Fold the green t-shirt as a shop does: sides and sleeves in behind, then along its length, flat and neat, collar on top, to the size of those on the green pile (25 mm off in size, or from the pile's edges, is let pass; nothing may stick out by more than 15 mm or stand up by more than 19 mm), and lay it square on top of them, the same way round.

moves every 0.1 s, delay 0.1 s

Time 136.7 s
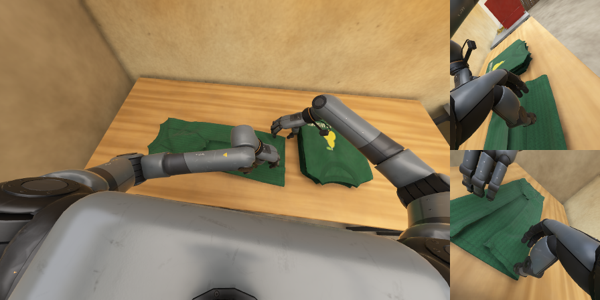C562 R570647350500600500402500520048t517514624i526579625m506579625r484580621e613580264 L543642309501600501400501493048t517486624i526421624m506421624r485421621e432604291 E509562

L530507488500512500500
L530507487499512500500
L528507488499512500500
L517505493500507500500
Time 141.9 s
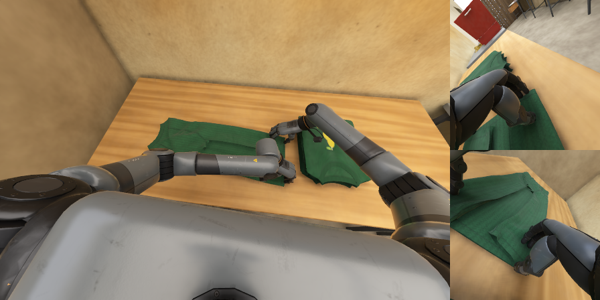C562 R572660351499600500402500520043t517517624i526577625m506577625r485577621e608585267 L563660301501600501402500521044t517484624i526423625m506423625r485423621e452603295 E509562

Lt500500499
Rt500506499i500495500m500495500r500495500 Lt500494499i499506499m500505500r500505500
R501504500 L499503501t500495500
Rm500495500r500495500 Li499506499m500505500r500505500
R501503500t500504500i500495500m500495500r500495500 L499503501t500496500i500505500m500505500r500505500
Rm500495500r500495500 Lt500496500m500505500r500505500
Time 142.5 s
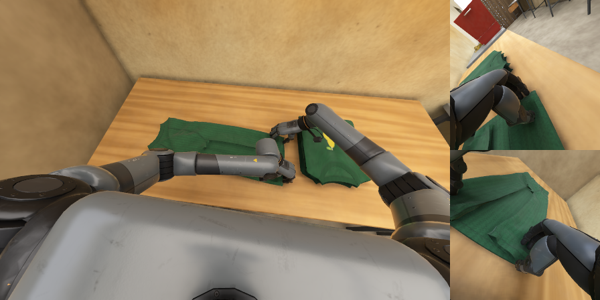C562 R572660351499600500402499520034t517522623i526573625m506572624r485572621e609585267 L563660301500600500402500521035t517480624i526429624m506428624r485428621e452603295 E509562

Rt500503500i500495500m500495500r500495500 L500504501t500495500i500504500m500505500r500505500
Rt500504500i500495500m500495500r500495500 Lt500495500i500504500m500505500r500505500
R501504500t500504500i499495500m500495500r500495500 Lt500494500i500504500m500505500r500505500
Rt500504500i499494500m500495500r500495500 Lt500494500i500504500m500505500r500505500
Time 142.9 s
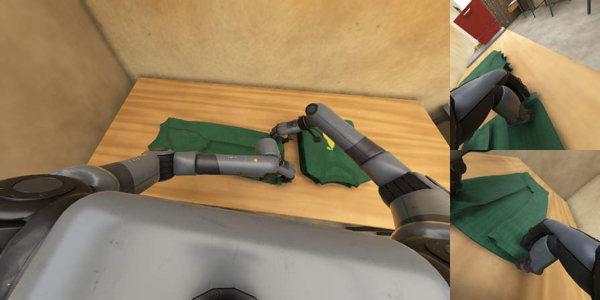C562 R572660351499600500402499520026t517525624i525568625m506567624r486566621e609585267 L563660302500600501402500520027t516478624i525434624m506435624r486434621e452603295 E509562

Rt500504500i499494500m500495500r500495500 Lt500494500i500504500m500505500r500505500
Rt500505500i499494500m500495500r500495500 L500503500t501493499i500504500m500505500r500505500
Rt500505500i499493499m500495500r500495500 Lt501492499i500505500m500505500r500505500
R503504499t500505500i499493499m500495500r500495500 Li500505500m500505500r500505500
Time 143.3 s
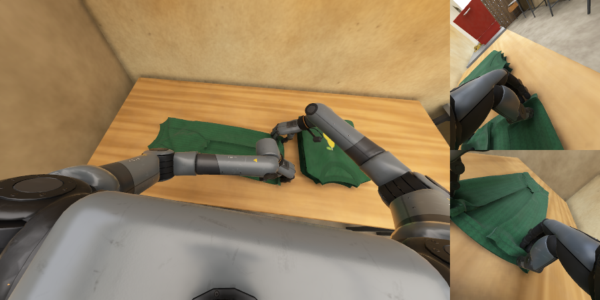C562 R571660351499600500402499520016t517530624i525563625m506562625r486560621e608585267 L562660301500600501402500521017t516473624i525439625m506440625r486441621e452603295 E509562

Rt500505500i499493500m500495500r500495500 L500504501t500494500i500505500m500505500r500505500
Rt500506500m500495500r500495500 Lt500499500i499506500m500505500r500505500
Rt500506500i499493500m500495500r500495500 Li499506500m500506500r500506500
Rt500507500i499491499m500494500r501494500 L500504501i499508499m500506499r501506500
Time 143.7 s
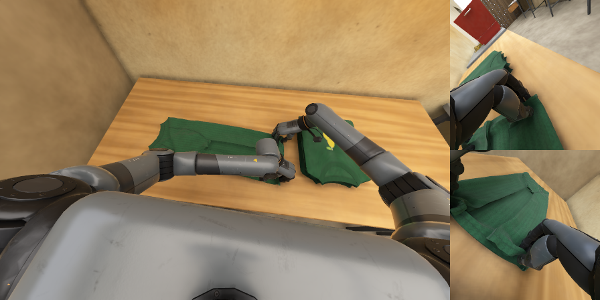C562 R571660351499600500402499520007t517533624i524558626m506557625r487554621e609585267 L563660301500600501402500521012t516472624i524443626m506445625r487446621e452603295 E509562

Ri500496498m500493499r501494500 Li499508498m500507499r500505500
Rt500506498i500495498m500497498 Lt501488497m500504498
R502504500t502522492i499485495m500493496r500497499 Lt503472491i499514494m500507496
Rt504536484i498477491m500489494 Lt505459482i498522489m500511493r500501499
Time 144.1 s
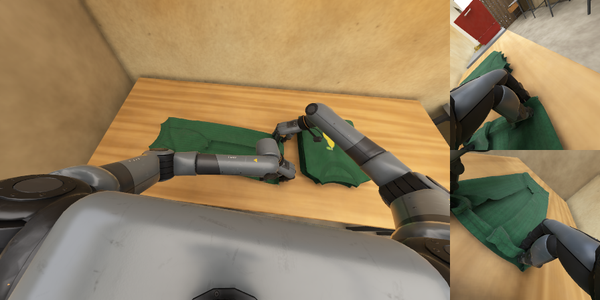C562 R571660351499600500402499520004t516534625i524555626m506555625r487549622e609585267 L563660301500600501402500521008t516473624i524447625m506448625r487451622e452603295 E509562

Rt507545476i498471486m500485493 Lt507457480i498524488m500512493
Rt507544476 Lt507459480i498523488m500513493
Lt507459480i498524488
Lt507458480m500514493
Lt507458479i498525487m500515492
L499504500
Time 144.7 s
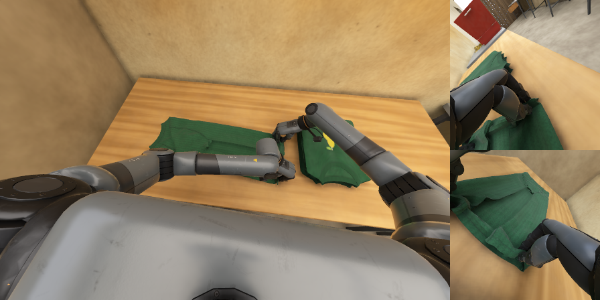C562 R571660351500600500402500520001t516537624i524553626m506556626r487548621e609585267 L563660302500600501402500521004t515468623i524449625m506448625r487451621e452603295 E509562

Lm500516492
R502504499
Li498526487
Lt508457479
hold
L499504501t508456478i498525486m500517491
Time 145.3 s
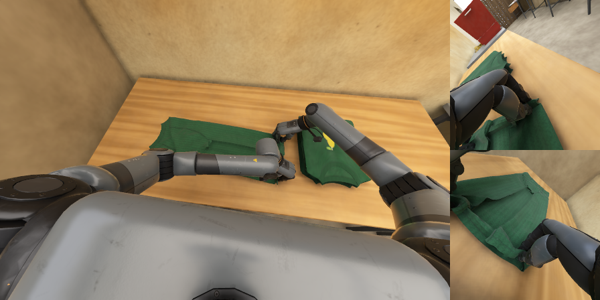C562 R571660351500600500402500520001t516537624i524553626m506556626r487548621e609585267 L563660301501600501402500520003t515469624i524451625m506448626r487451621e452603295 E509562

hold
hold
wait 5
R501498500499501499500 L498499501
R500493500 L497493501499500500500
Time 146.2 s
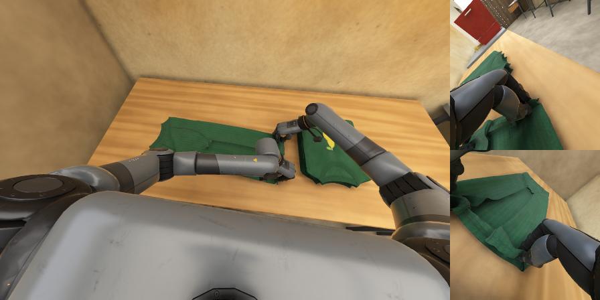C562 R571660351500600500402500520001t516537624i524553626m506556626r487548621e609585267 L563659301501600501402500521003t515469624i524450625m506448626r487451621e452603295 E509562

R500490501500500499500 L498490501t508456478
R499487501500500498500m500484491 L498488500
R499486501 L498487500500500499500
R498487500 L497488500
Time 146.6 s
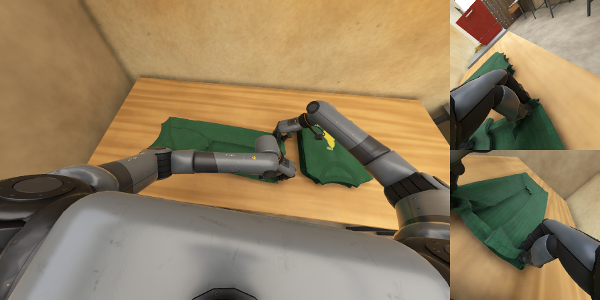C562 R571656351502600499402502521001t515537624i524553626m506556626r487548621e610583266 L561655301501600500402501520003t515469624i524450625m506448626r487451621e450603295 E509562

R499487501500500499500 L498488500499500499500
R499487501 L498488501
R498487501499500499500 L498488501
R498489500 L498489500500500499500
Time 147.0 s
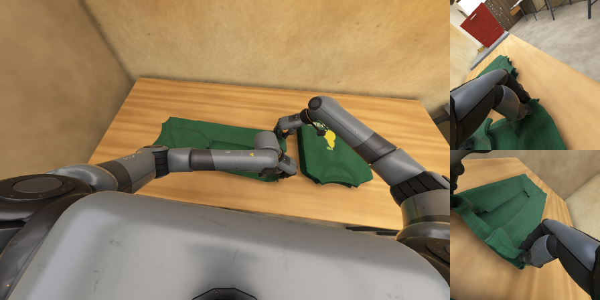C562 R571650351503600499402503521001t515537624i524553626m506556626r487548621e612581266 L560650302502600499402502520003t515469624i524450625m506448626r487451621e448602297 E509562

R499493500 L499493500
hold
hold
L500500500
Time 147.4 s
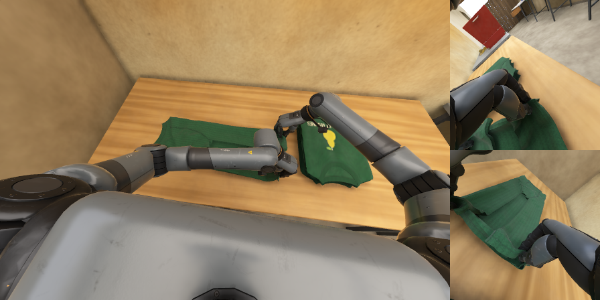C562 R570647352504600498402504521001t515537624i524553626m506556626r487548621e612580266 L560647302503600499402503520003t515469624i524450625m506448626r487451621e447601297 E509562

hold
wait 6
R495491501500500499500 L494491501
R489483503 L488483502
R485481504 L485481503500500499500
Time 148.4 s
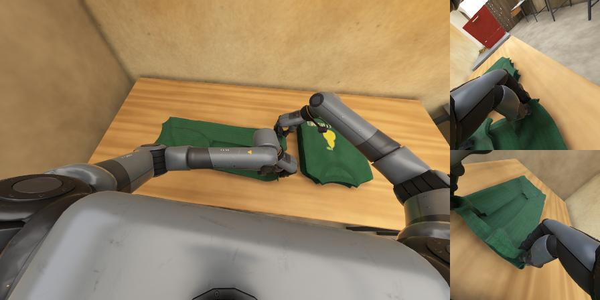C562 R569646352504600498402504521001t515537624i524553626m506556626r487548621e612580266 L559645302503600499402503520003t515469624i524450625m506448626r487451621e446601297 E509562

R484482503500500499500 L485482503
R485482503 L485482503
R485482503 L485482503499500499500
R484483503 L484483504
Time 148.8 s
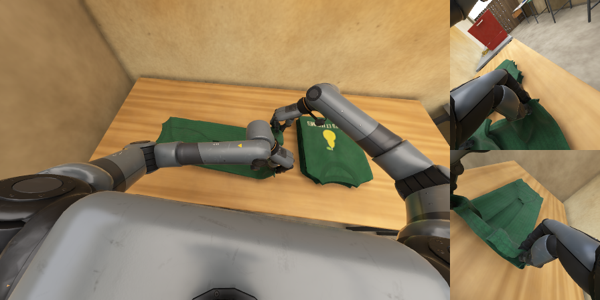C562 R563637353505600499402506521001t515538624i524553626m506557626r487548621e612578269 L552637303504600499402504520003t515469624i524450625m506448626r487451621e439599299 E509562

R484483504500499499500 L483484504
R483484504 L483484504
R483485504500500499500 L483485504500501499500
R482485504 L482485504
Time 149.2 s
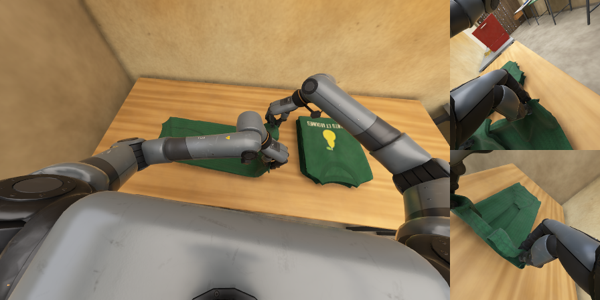C562 R556630355506600499402506520001t515538624i524553626m506557626r487548621e611576272 L545630305505600498402505520003t515469624i524450625m506448626r487451621e432597300 E509562

R481485504 L482486504500500499500
R481486505501500499500e495493511 L481486504
R481486505500500498500 L480486504499500499500
R480486505 L480486505499500499500
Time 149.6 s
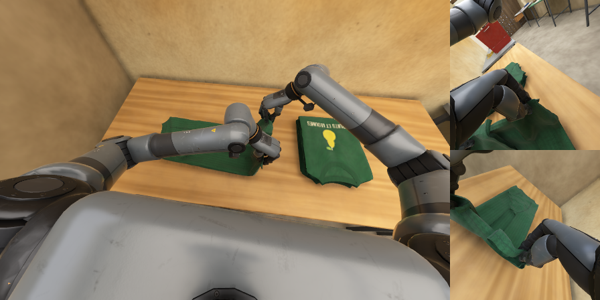C562 R548624357507600499402507521001t515538624i524553626m506557627r487548621e608574276 L537624307507600499402507520003t515469624i524450625m506448626r487451621e424594299 E509562

R479486505500500499500 L479486505499500499500
R479486505500500498500 L478486505499500499500
R478486505 L478486505500500498500
R477487505500500499500 L477487505
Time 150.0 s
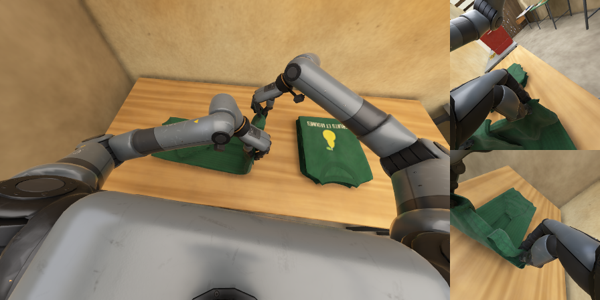C562 R539618359510599498403510521000t515538624i524553626m506557627r487548621e604573282 L528617309509600498403509520003t515468624i524450625m506448626r487451621e415591298 E509562

R477488505500500498500 L477488505499500499500
R477489505 L477489506499500499500
R477491505500500499500 L477491506500500499500
R477493506500500498500 L477493506500500498500i498526486
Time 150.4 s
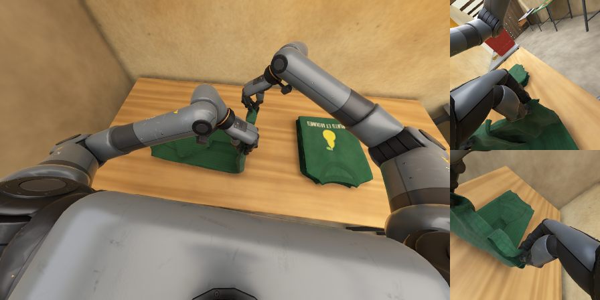C562 R529612362512599498403512521000t514538624i524553626m506557627r487548621e598571289 L518612312511599497403512520003t515468624i524450625m506448627r487451621e406586294 E509562

R477494506 L476494505
R477495505500500499500 L476496505499500499500
R477496504500499499500 L477497506499500498500
R478497505500500498500 L477497506
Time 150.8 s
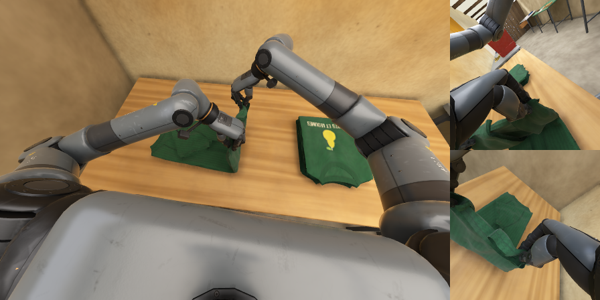C562 R518610364514599498403514521000t514538624i524553626m506557627r487548621e591569294 L507609314514599497403514520003t515468624i524449625m506448627r487451621e397581289 E509562

R478498506500500498500 L477497505500500498500
R477498506 L477498505499500498500
R476497505500500499500 L476498505499500498500
R477498505500500498500 L476498506
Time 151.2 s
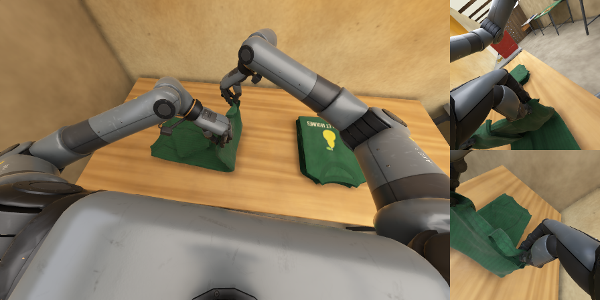C562 R508609367517599497404517520000t514538624i524553626m506557627r487548621e582567299 L497608316517598496404518520003t515468624i524449625m506448627r487451621e390577282 E509562

R477498505500500498500 L476499506500500499500
R477498506 L476499506499500498500
R476499506500500499500 L476499505499501498500
R476499505500500498500 L476499505500500498500
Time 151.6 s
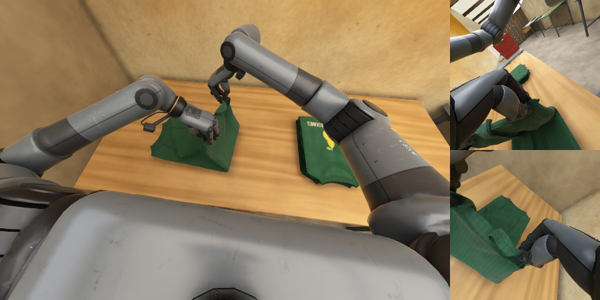C562 R498608369519598497404519520000t514538624i524553626m506557627r487548621e572565303 L487608319520598496404520520003t515468624i524449625m506448627r487451621e385572275 E509562

R476498505 L476499506500500498500
R477499506500500499500 L475499506
R478499505500500499500 L477499505499500499500
R486500503 L486500503
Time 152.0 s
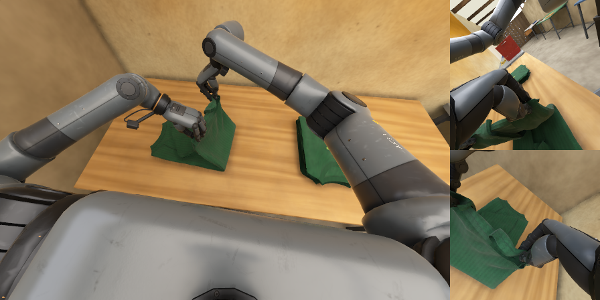C562 R488607371521598496405522520000t514538624i524553626m506557627r487548621e561562306 L476607322523597496405523520003t515468624i524449625m506447627r487451621e381570269 E509562

R496500501
hold
hold
hold
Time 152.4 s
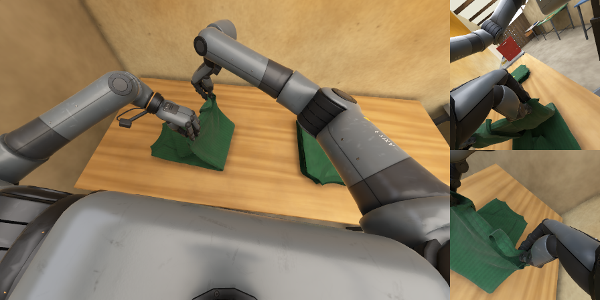C562 R484607372522597496405522520000t514538624i524553626m506557627r487548621e557561306 L473607323523597495405524520003t515468624i524449625m506447627r487451621e381569267 E509562

R499500500500500499500
hold
hold
hold
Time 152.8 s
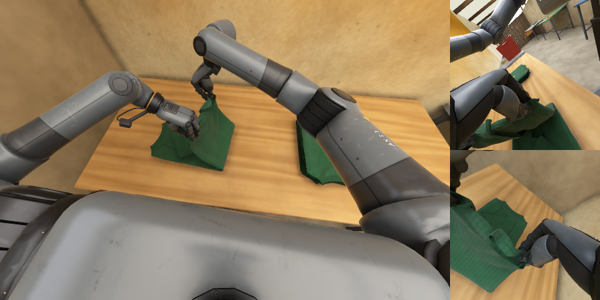C562 R484607372523597496405523520000t514538624i524553626m506557627r487548621e556561306 L473607323523597495405524520003t515468624i524449625m506447627r487451621e381569267 E509562

hold
hold
hold
hold
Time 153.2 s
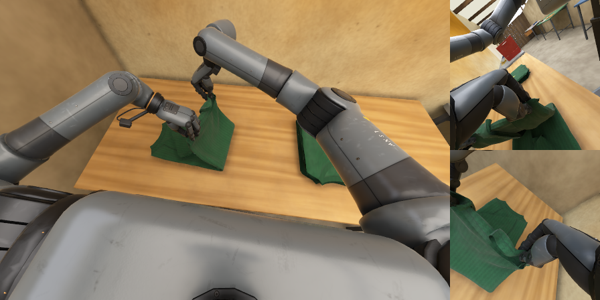C562 R484607372523597496405523520000t514538624i524553626m506557627r487548621e556561306 L473607323523597495405524520003t515468624i524449625m506447627r487451621e381569267 E509562

hold
hold
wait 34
R501499500
R502499499 L501500500 B500500501
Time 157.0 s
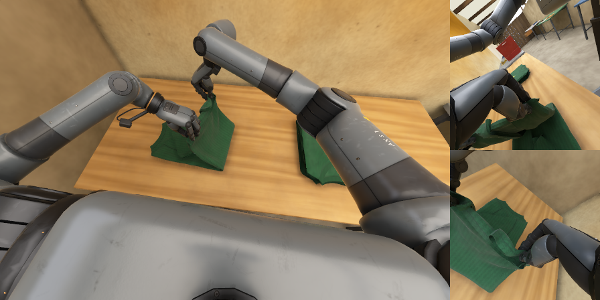C562 R484607372523597496405523520000t514538624i524553626m506557627r487548621e556561306 L473607323523597495405524520003t515468624i524449625m506447627r487451621e381569267 E509562

B501500503
R502500499 L501500499 B502500505
R502500499 L501500498500501500500 B502500506
R503500498500501500500 L502500498 B502500508
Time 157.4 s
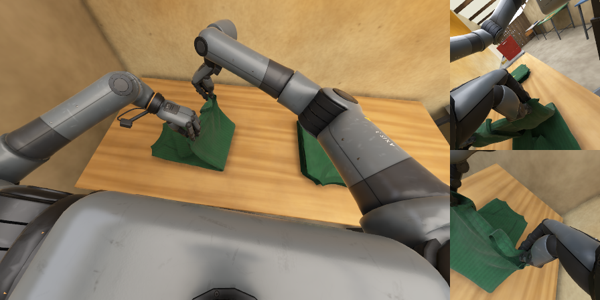C562 R485607372523597496405523520000t514538624i524553626m506557627r487548621e557561306 L473607322523597495405524520003t515468624i524449625m506447627r487451621e381569267 E509562

R505500497e509499500 L504499498500501500500 B503500509
R507500497500501500500 L505499497500502500500 B503500511
R509500497500502500500 L506500497 B504500512
R510500496499502500500 L506500497500502500500 B504500513
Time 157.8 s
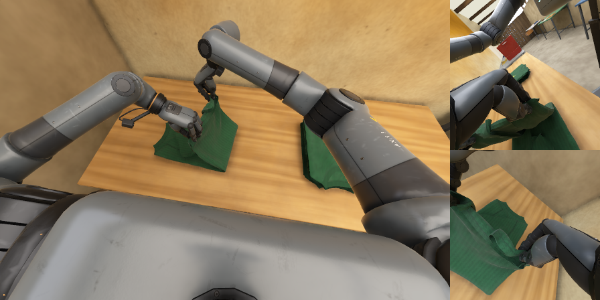C562 R487607371522597496405523522000t514538624i524553626m506557627r487548621e561561306 L475607321523597494405524522003t515468624i524449625m506447627r487451621e381570268 E509562

R511500496499502500500 L507500498500502499500 B505500514
R513500496500503500500 L508500497500503499500 B505500515
R514500495500503500500 L509500497500503500500 B506500517
R515500495500503500500 L510500496500503500500 B506500518
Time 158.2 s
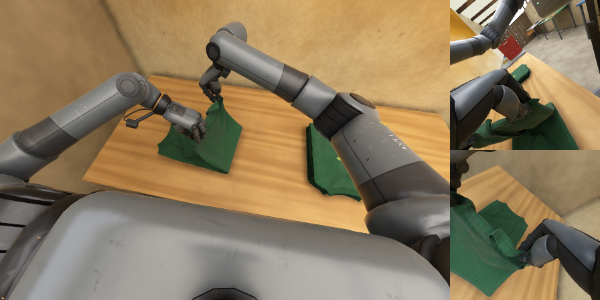C562 R493607369522597494406523526000t514538624i524553626m506557627r487548621e567563304 L478607320523597493406524526003t515468624i524449625m506447627r487451621e383571270 E509562

R515499495500503500500 L510500496500503500500 B506500519
R516500494500503500500 L510500496500503500500 B506500520
R517500493500504500500 L512499495500504500500 B507500521
R519500492499504500500 L513500495500504500500 B507500522
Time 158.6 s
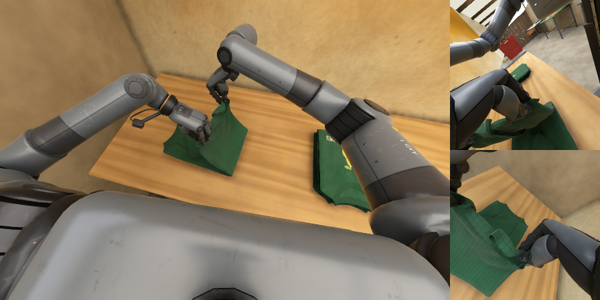C562 R499607366522597494407522530000t514538624i524553626m506557627r487548621e575565302 L482607318523597492408524530003t515468624i524449625m506447627r487451621e385573274 E509562

R520500493499504500500 L513500495500504500500 B507500522
R520500492500504500500 L513499494500504500500 B508500522
R521499491500504500500 L513499494500504500500 B508500523
R521500491499504500500 L513500494500504500500 B508500524
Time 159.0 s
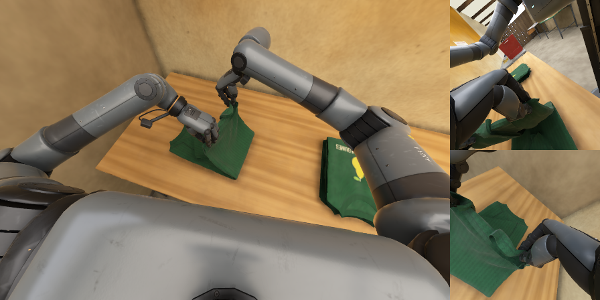C562 R508607363521597492410522536000t514538624i524553626m506557627r487548621e584567298 L488607316522597491410524536003t515468624i524449625m506447627r487451621e387575278 E509562

R521500490500504499500 L514500493500505500500 B508500525
R521500489500505499500 L514500493500505500500 B508500524
R521500489499505500500e521499488 L514500493500505499500 B508500524
R522500489499505500500 L514499493500505499500 B508500524
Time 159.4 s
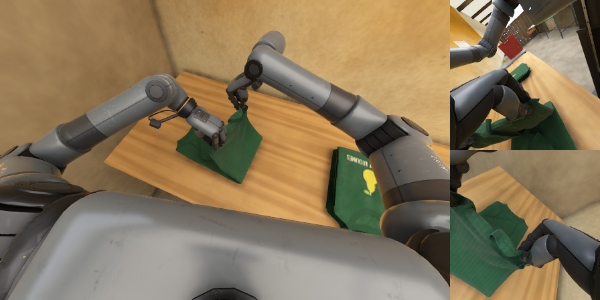C562 R518607358521597491413523543000t514538624i524553626m506557627r487548621e593569293 L494607313521597489413524542003t515468624i524449625m506447627r487451621e391578283 E509562

R522500489500505500500 L514499492500505500500 B508500525
R521500489500504500500 L514500492500504500500 B508500524
R521500488500504500500 L514500492500504500500 B508500524
R521500487499505500500 L514500492500505500500 B507500523
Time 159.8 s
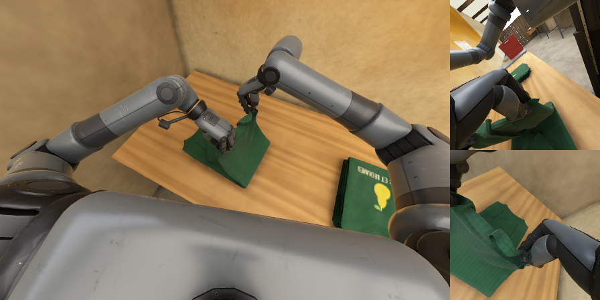C562 R527607353520597489416522549000t514538624i524553626m506557627r487548621e602568286 L500607309521597488416524548003t515468624i524449625m506447627r487451621e396581287 E509562

R520500487499505500500 L513500492500505500500 B507500523
R519499487500504500500 L513500492500505500500 B507500522
R519499488500504499500 L512499492500504500500 B507500522
R518500488500504499500 L512499492500504500500 B507500521
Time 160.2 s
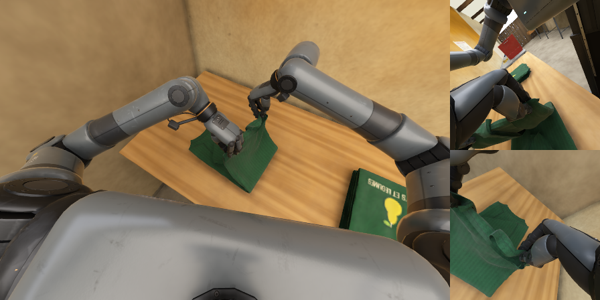C562 R536607347519597488419522555000t514538624i524553626m506557627r487548621e609568279 L506607306519597486420524555003t515468624i524449625m506447627r487451621e400583291 E509562

R517500488499504500500 L511500492500504500500 B507500520
R517500488499504500500 L511500493500504499500 B507500518
R517500488500504500500 L511500493500504499500 B506500518
R515500488500504500500 L510500492500504500500 B505500517
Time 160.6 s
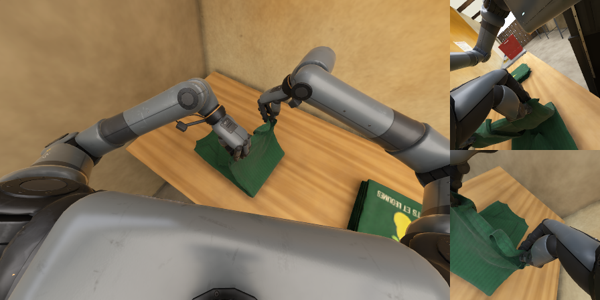C562 R543607342518597486423523560000t514538624i524553626m506557627r487548621e615567271 L511607303519597485423524559003t515468624i524449625m506447627r487451621e405584295 E509562

R513499489500504500500 L508499492500504500500 B505500516
R512500489500503500500 L508499493500503500500 B505500514
R512500491499503500500 L508500495500503500500 B505500513
R511500492499503500500 L508500495500503500500 B504500511
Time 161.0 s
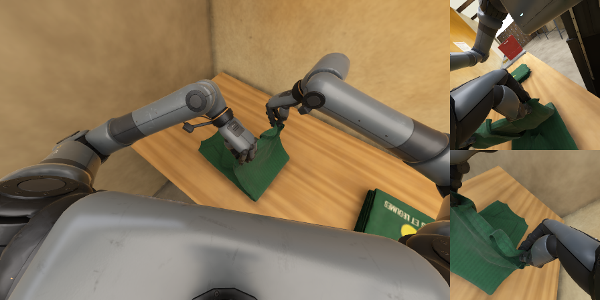C562 R549607337517597486426523564000t514538624i524553626m506557627r487548621e620566264 L515607300518597484427524563003t515468624i524449625m506447627r487451621e409586297 E509562

R510500492500503500500 L507500495500503500500 B503500510
R509499493 L505500495 B503500509
R508500493500502500500 L504499495500502500500 B502500507
R506500495 L504499497 B502500506
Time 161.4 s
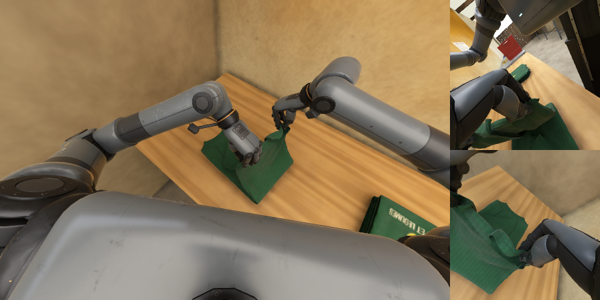C562 R554607334517597485429522567000t514538624i524553626m506557627r487548621e623564259 L518607298517597483429524566003t515468624i524449625m506447627r487451621e412586299 E509562

R505500496500501499500 L504500498500501500500 B501500504
R504500497500501500500 L503500499500501500500
R504500497500501500500 L502500499500501500500 B501500501
R503499498500501500500 L502500498
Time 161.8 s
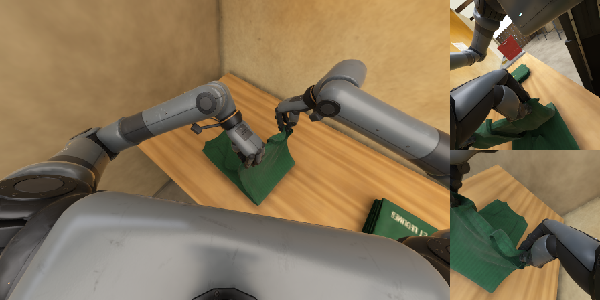C562 R556607332517597485430523568000t514538624i524553626m506557627r487548621e624563257 L519607297517597483430524567003t515468624i524449625m506447627r487451621e414587300 E509562

R503500499 L502500499500501500500
hold
hold
hold
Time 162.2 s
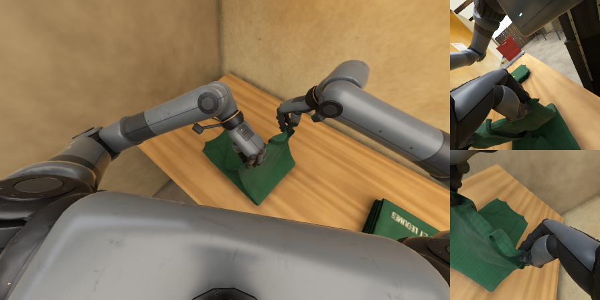C562 R557607332516597484431523569000t514538624i524553626m506557627r487548621e624562256 L520607296517597483431524568003t515468624i524449625m506447627r487451621e415587300 E509562

hold
hold
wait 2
R494502506499500499500 L494502506499500499500
R487505512498500497500 L488505512498500497500
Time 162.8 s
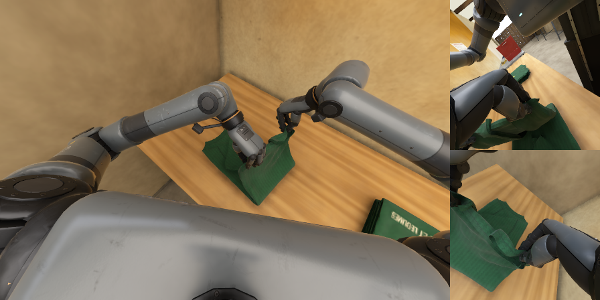C562 R556607332517597484431523569000t514538624i524553626m506557627r487548621e624562256 L520607297517597482431524568003t515468624i524449625m506447627r487451621e414587301 E509562

R484507516497500497500 L484507515497500497500
R484507516497500497500 L484507515497500497500
R485507514497500497500 L486507515497500497500
R487507513497500497500 L487508513497501497500
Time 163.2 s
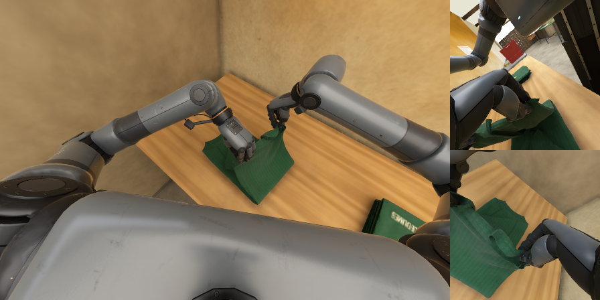C562 R550610338521596480432529567000t514538624i524552626m506557627r487548621e619566266 L514610303521595478432530567003t515468624i524449625m506447627r487451621e410587297 E509562

R487508513497500497500 L487509513498500498500
R487509514498501497500 L487510513498500498500
R487510514498501497500 L486510514498500497500
R487510513497500497500 L487510513497500497500
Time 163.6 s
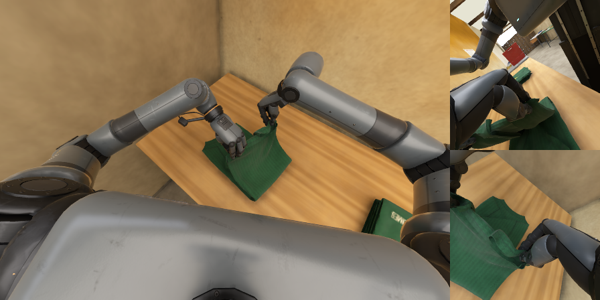C562 R544614345525594475434535567000t514538624i524552626m506557627r487548621e612569276 L508614309525594475434535566003t515468624i524449625m506447627r487451621e408588294 E509562

R487510513497500497500 L487510513497501498500
R488510513498500497500 L488510512498501498500
R488511513498500498500 L488512512498500497500
R488512512498500498500 L488512512497500497500
